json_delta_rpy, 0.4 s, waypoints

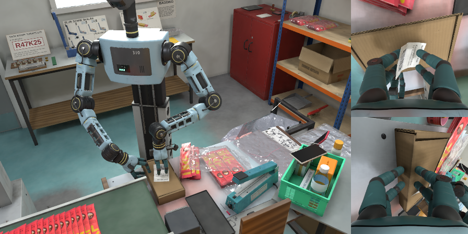R 339 86 52, -25 63 -73, -49 57 66, 20, tips 18 -18 131, 19 18 131, -19 17 131, -19 -18 131. L 350 177 96, 9 3 -100, 91 41 10, 25, tips 19 21 131, 19 -20 132, -19 -28 131, -19 22 131. Base. Camera 1362 506 1114, -81 -19 -56, -20 98 -5

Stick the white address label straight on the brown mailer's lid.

{"right": {"position": {"x": 0.1, "y": 0.1, "z": -1.8}, "rotation": {"roll": 0.0, "pitch": -0.3, "yaw": 0.0}, "grip": 0.04, "thumb": {"thumb_x": 0.0, "thumb_y": 0.3, "thumb_z": -0.4}, "index": {"index_x": 0.0, "index_y": -7.0, "index_z": -2.1}, "middle": {"middle_x": 0.0, "middle_y": 0.3, "middle_z": -0.1}, "ring": {"ring_x": 0.0, "ring_y": -0.4, "ring_z": 0.1}}, "left": {"position": {"x": -2.3, "y": -4.4, "z": 1.5}, "rotation": {"roll": 3.8, "pitch": -7.0, "yaw": -12.0}, "grip": 0.08, "thumb": {"thumb_x": 0.0, "thumb_y": -7.9, "thumb_z": 0.0}, "index": {"index_x": 0.0, "index_y": 9.3, "index_z": 0.0}, "middle": {"middle_x": 0.0, "middle_y": 0.5, "middle_z": -0.4}, "ring": {"ring_x": 0.0, "ring_y": -8.9, "ring_z": 0.0}}}
